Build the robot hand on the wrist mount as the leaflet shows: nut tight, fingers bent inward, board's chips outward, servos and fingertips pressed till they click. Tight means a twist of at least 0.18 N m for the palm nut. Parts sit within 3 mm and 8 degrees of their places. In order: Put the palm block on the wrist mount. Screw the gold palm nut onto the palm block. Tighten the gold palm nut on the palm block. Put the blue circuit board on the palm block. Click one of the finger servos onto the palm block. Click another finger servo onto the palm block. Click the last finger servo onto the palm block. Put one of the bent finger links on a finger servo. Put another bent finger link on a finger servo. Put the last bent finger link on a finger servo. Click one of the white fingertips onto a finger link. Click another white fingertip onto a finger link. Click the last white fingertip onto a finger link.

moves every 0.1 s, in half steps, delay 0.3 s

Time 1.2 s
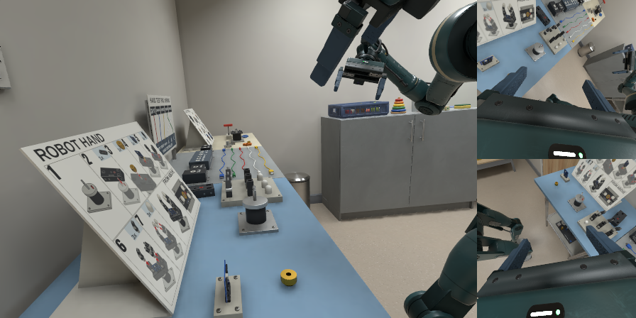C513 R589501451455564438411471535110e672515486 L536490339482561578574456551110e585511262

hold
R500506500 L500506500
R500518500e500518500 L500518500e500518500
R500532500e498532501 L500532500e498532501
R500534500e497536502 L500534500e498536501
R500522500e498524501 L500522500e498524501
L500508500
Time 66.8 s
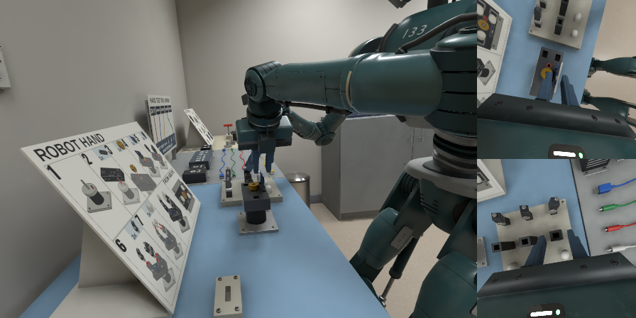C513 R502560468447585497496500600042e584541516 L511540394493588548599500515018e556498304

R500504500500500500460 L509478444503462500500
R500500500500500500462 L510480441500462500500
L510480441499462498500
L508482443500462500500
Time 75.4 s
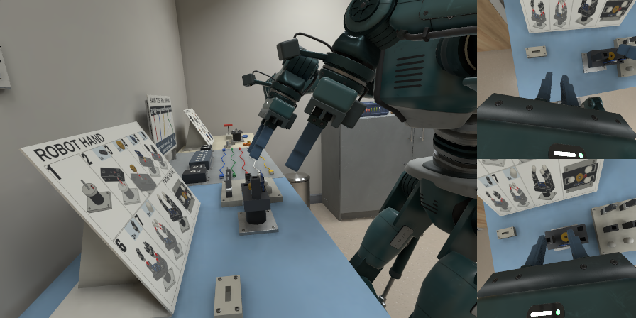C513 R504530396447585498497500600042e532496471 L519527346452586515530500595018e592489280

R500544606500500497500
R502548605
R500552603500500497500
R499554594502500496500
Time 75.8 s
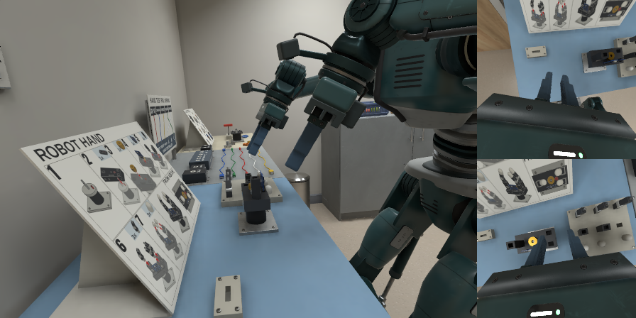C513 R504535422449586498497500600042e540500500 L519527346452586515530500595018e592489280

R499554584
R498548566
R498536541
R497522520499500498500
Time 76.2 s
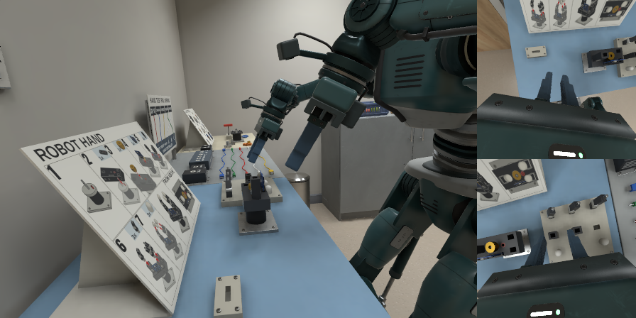C513 R504547444451587498496500600042e553504518 L519527346452586515530500595018e592489280

hold
hold
hold
hold
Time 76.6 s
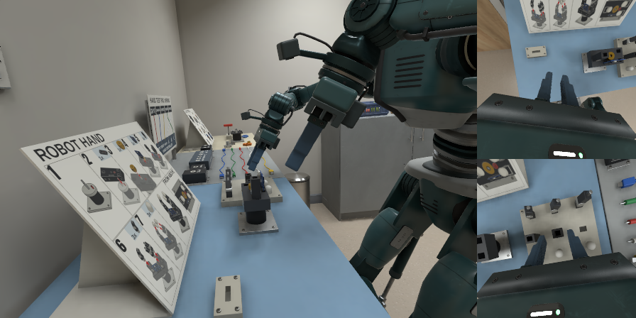C513 R504553451451587498496500600042e557505523 L519527346452587515530500595018e592489280

hold
R500500497
hold
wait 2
R497510502
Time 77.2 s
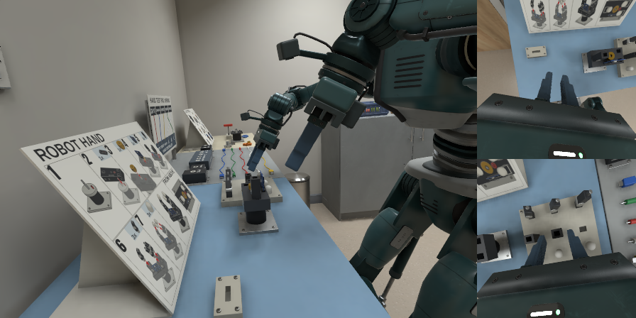C513 R504553451451587498496500600042e557505523 L519527346452587515530500595018e592489280

R494522502e499500498
R493526500
R493522500
R496520501
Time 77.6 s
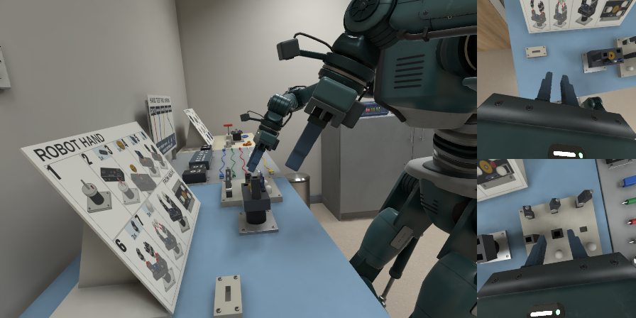C513 R503555451451587498496500600042e557505523 L519527346452587515530500595018e592489280

R496520501
R497518500
R497514500
R497508500
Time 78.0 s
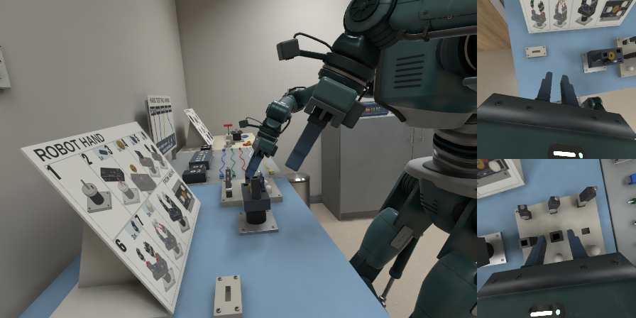C513 R502560451451587498496500600042e557506522 L519527346452587515530500595018e592489280

hold
hold
R500500500500500500460
R500500500500500500460
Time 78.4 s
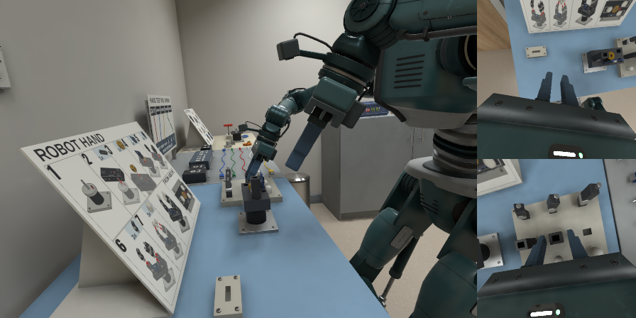C513 R501562451451587498496500600042e557507521 L519527346452587515530500595018e592489280

R500500500500500500460
hold
hold
hold
hold
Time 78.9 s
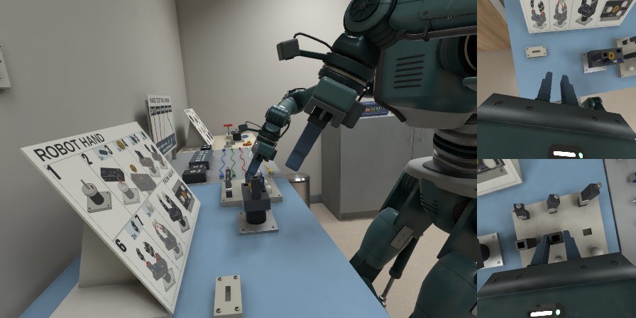C513 R501562451451587498496500600023e557507521 L519527346452587515530500595018e592489280

hold
R500486500
R500472500
R499454498
R499440491
R497424472
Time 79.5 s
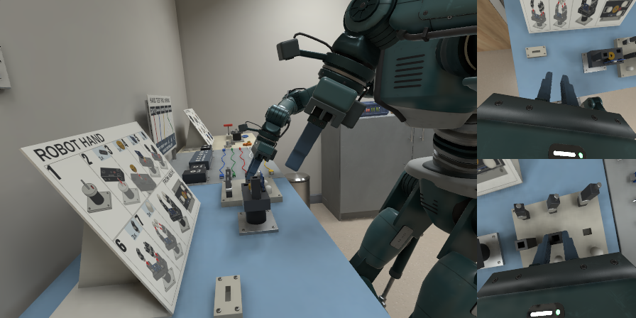C513 R501561451451587498496500600023e557507521 L519527346452587515530500595018e592489280

R495418449
R495428425502502499500
R494446406e435478416
R494466393
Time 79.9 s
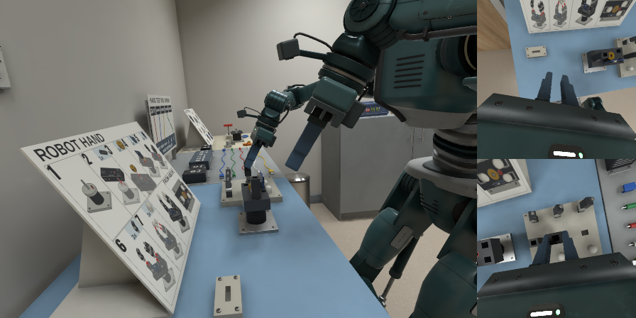C513 R501549449451587498496501600023e554503520 L519527346452587515530500595018e592489280

R495482390
R495498397
R494510410
R497516438
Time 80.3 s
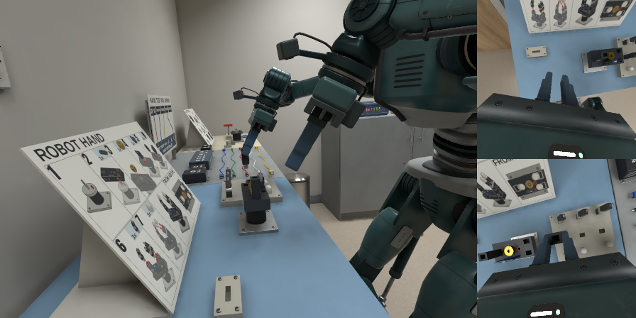C513 R500536430452588499497500600023e541499503 L519527346452587515530500595018e592488280

R500518466
R501512487
hold
R500500500
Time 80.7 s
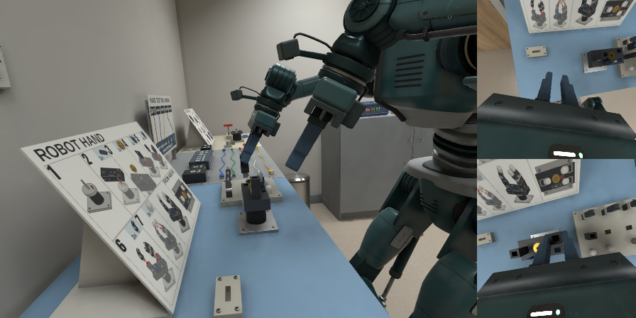C513 R499538410452588499497499600023e535500484 L519527346452587515530500595018e592489280

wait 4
R500500503
hold
hold
hold
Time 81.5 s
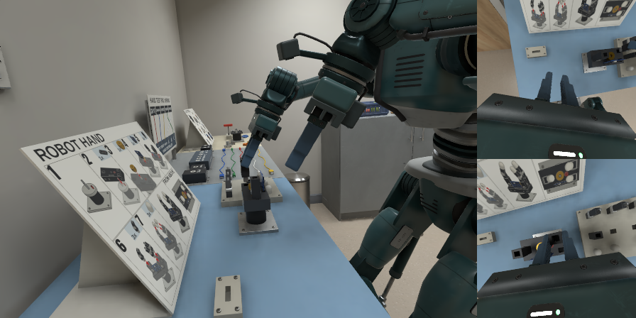C513 R499539409452588499497500600023e535501484 L519527346452587515530500595018e592489280

R502504499
R502508499
R500512500
R500516500
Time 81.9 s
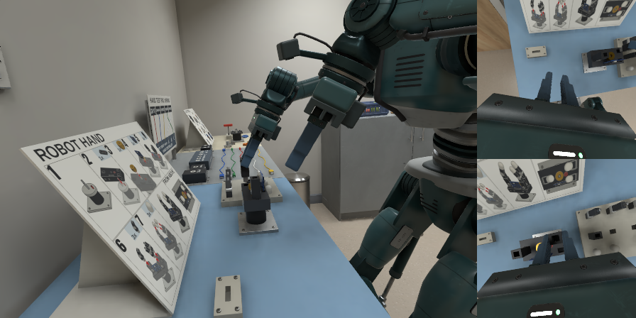C513 R499540409452588499497500600023e535501484 L519527346452587515530500595018e592489280

R500518500
R500516500
R500514500
R500512500
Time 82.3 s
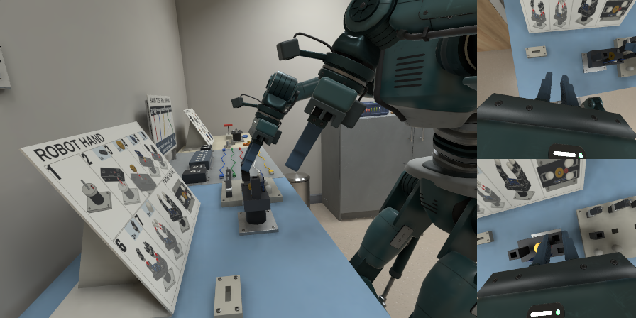C513 R499542409452588499497500600023e535502484 L519527346452587515530500595018e592489280

hold
hold
R500510500
R500516500
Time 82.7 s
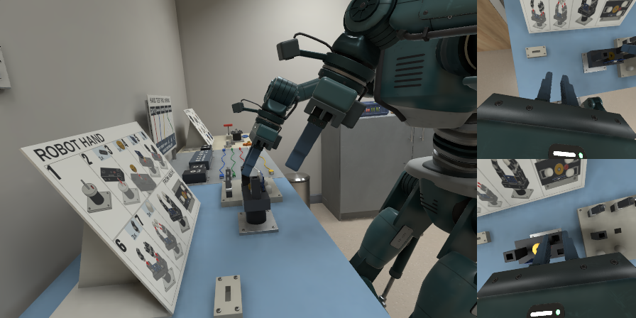C513 R499545409452587499497500600023e535504484 L519527346452587515530500595018e592489280

R501522502
R500526500
R500526500
hold
hold
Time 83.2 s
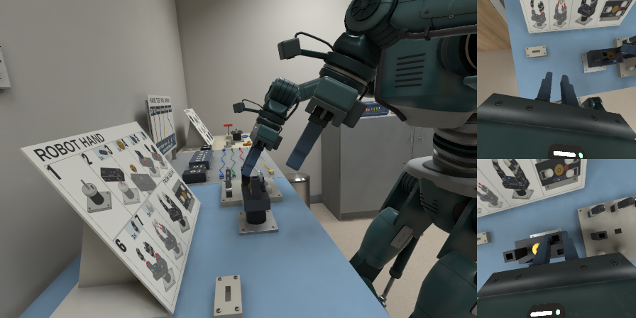C513 R499545409450587499497500600023e535504484 L519527346452586515530500595018e592488280

R501524502
R501518502
R500510500
R500502500
R500496500
R500494500
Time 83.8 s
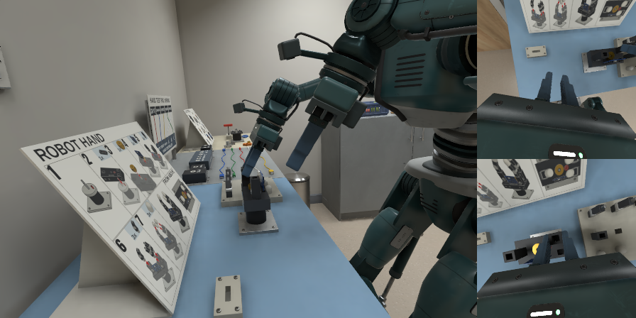C513 R499545409450587499497500600023e535504484 L519527346452586515530500595018e592489280

hold
hold
R500494500499500498510
R500494500499500498509
hold
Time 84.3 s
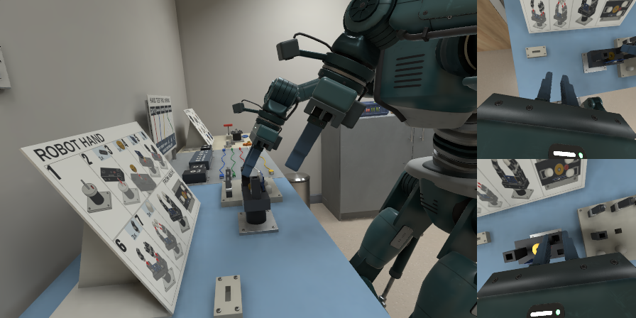C513 R499545409451587499497500600023e535504484 L519527346452587515530500595018e592489280

R501502502502500499500
R501496502
R502486499
R500472500
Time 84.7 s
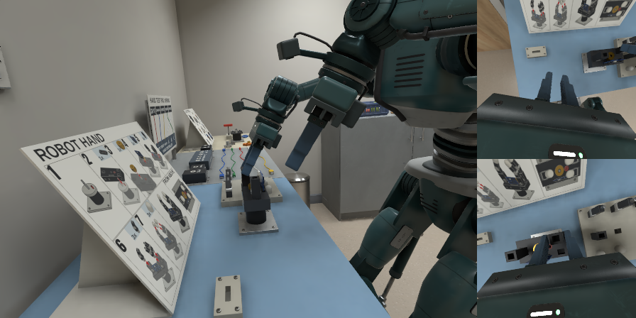C513 R499544409451587498497501600032e535503484 L519527346452587515530500595018e592489280

R501458502
R501454512500500500510
R504460526
R506482545
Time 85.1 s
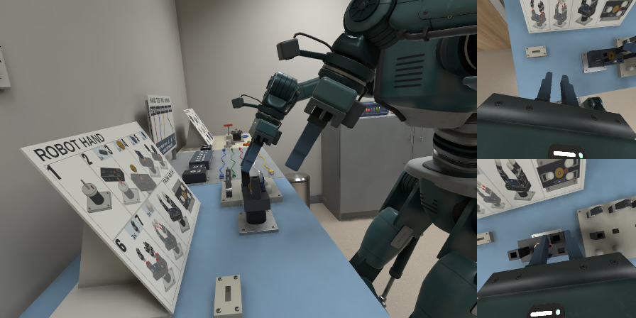C513 R499540409451587498497500600032e535501484 L519527346452587515530500595018e592489280

R508510563502500499500
R509536575
R509558577
R508568569500500497500
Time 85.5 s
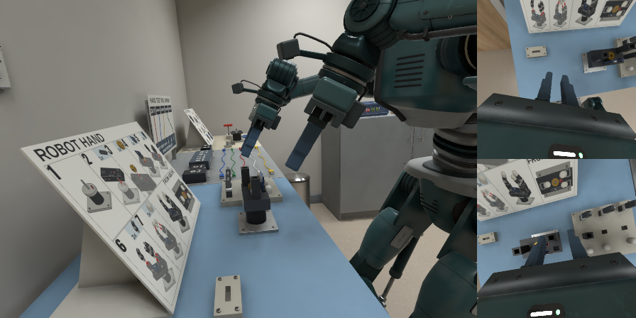C513 R500533415451587498497500600042e535498489 L519527346452587515530500595018e592489280

R504568554e532520551
R500558534
R497542517500498500500
R497524507
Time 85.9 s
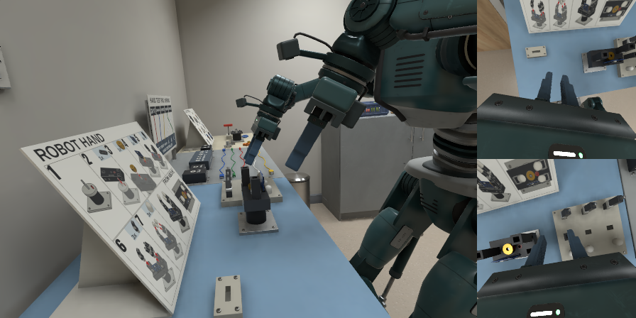C513 R502546432452588499497500600042e544504506 L519527346452587515530500595018e592489280

hold
hold
hold
hold
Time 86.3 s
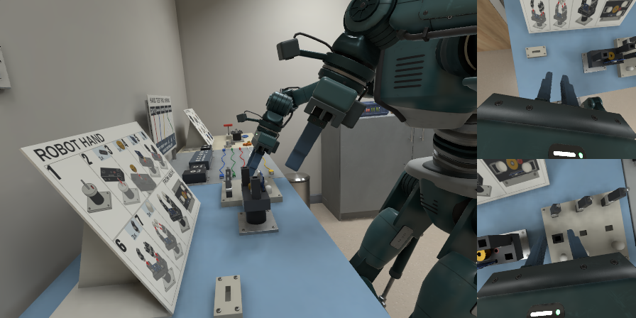C513 R502553435452588498496500600042e546506509 L519527346452587515530500595018e592489280

hold
R500500497
hold
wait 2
R496510501
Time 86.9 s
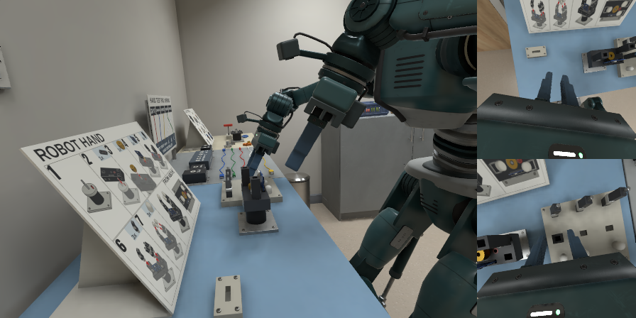C513 R502554435452588498496500600042e546506509 L519527346452587515530500595018e592489280

R493520500
R493526500
R496524501
R497520500
R497514500
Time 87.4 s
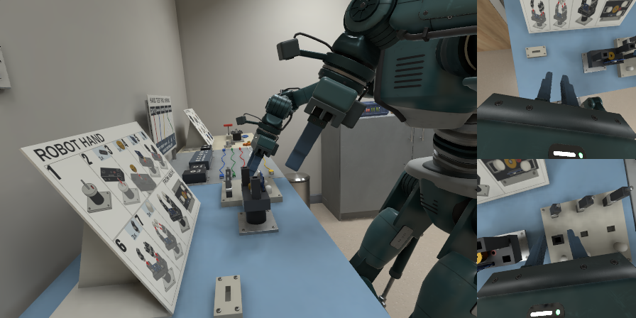C513 R501556435452588499496500600042e546508508 L519527346452587515530500595018e592489280

R497508500
hold
hold
R500500500500500500460
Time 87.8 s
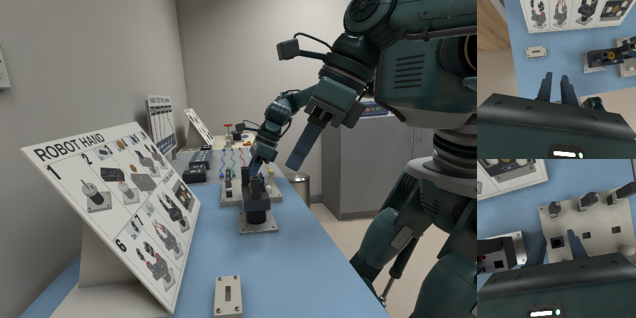C513 R500560435452588499496500600042e547509508 L519527346452587515530500595018e592489280

R500500500500500500460
R500500500500500500460
hold
hold
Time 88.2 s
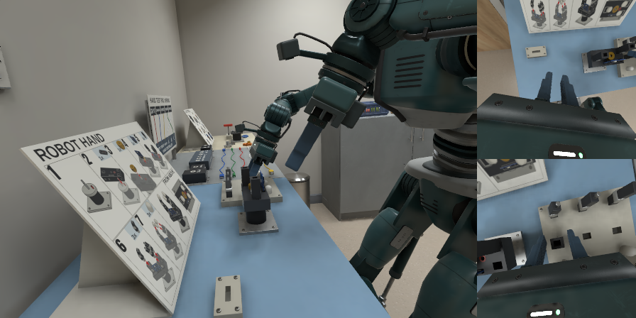C513 R500560435452588499496500600036e547509508 L519527346452587515530500595018e592489280

hold
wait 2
R500488500
R500474500
R499458498
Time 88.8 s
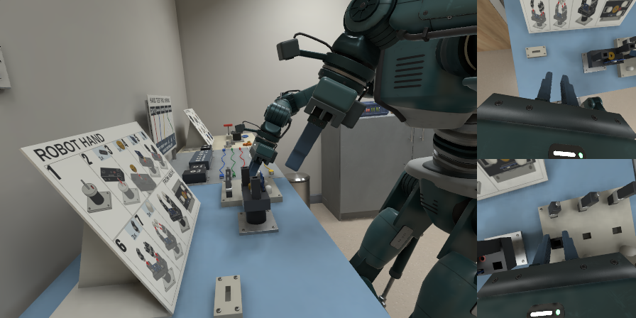C513 R500561435452588499496500600023e547509508 L519527346452587515530500595018e592489280

R499444496
R501424484
R505410472500502500500e474454477
R508406457e468454462
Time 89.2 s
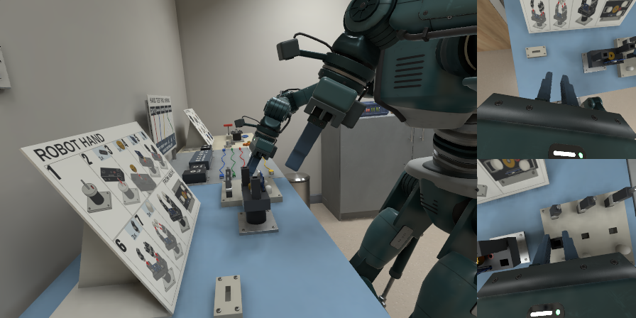C513 R500554435452588498496500600023e545506508 L519527346452587515530500595018e592489280

R511410447
R513422436
R513438429
R512474435
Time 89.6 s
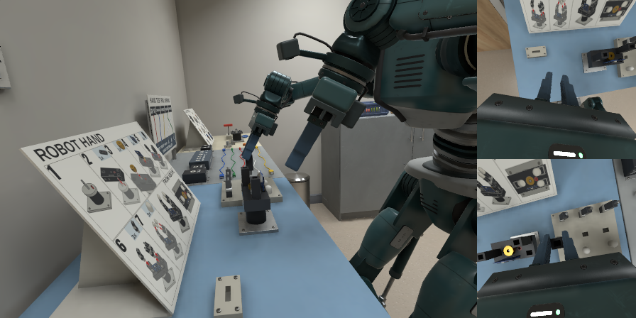C513 R501537429452588498497500600023e541499503 L519527346452587515530500595018e592489280

R510510446
R510544463499500498500
R508562477
R503554488
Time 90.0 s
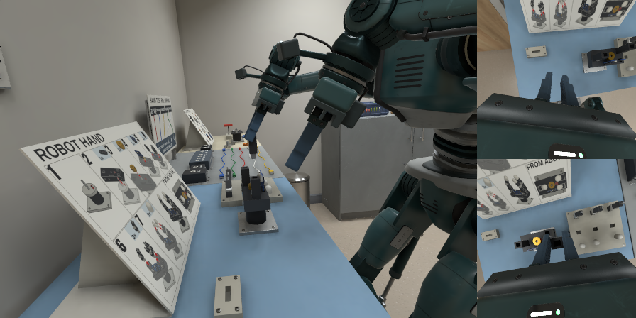C513 R504525414453588499497500600023e534494486 L519527346452587515530500595018e592489280

R502536496
R502518499
hold
hold
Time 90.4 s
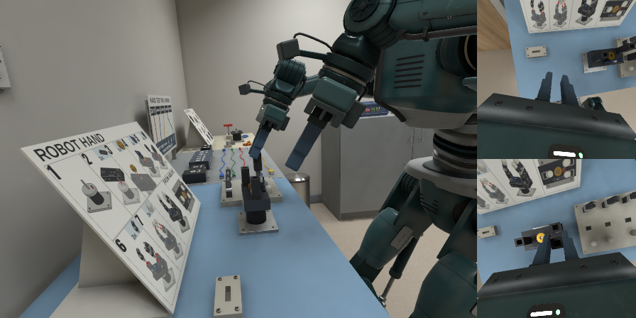C513 R505535409453588499497500600023e534499484 L519527346452587515530500595018e592489280

hold
R498502501
R498506501
R498512501
R500516500
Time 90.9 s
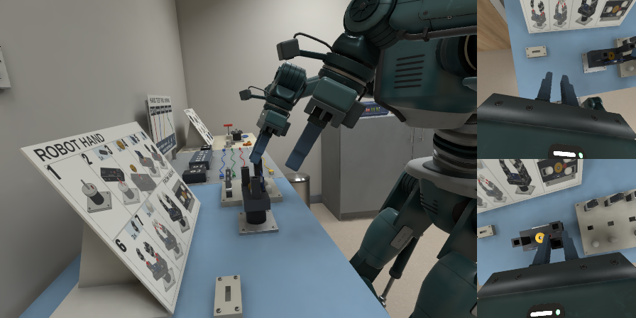C513 R505538409453588499497500600023e534500484 L519527346452587515530500595018e592489280

R502518499
R500518500
R500514500
R500510500
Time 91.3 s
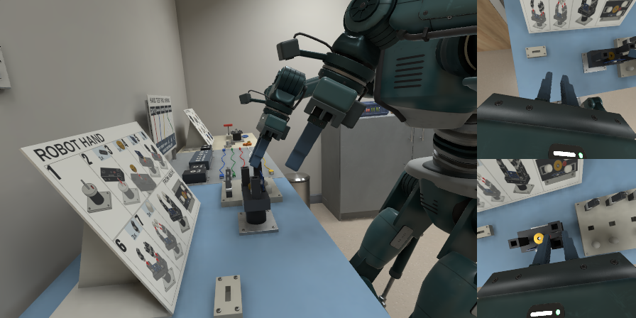C513 R505540409453588499497500600023e535501484 L519527346452587515530500595018e592489280

R500506500
hold
hold
hold
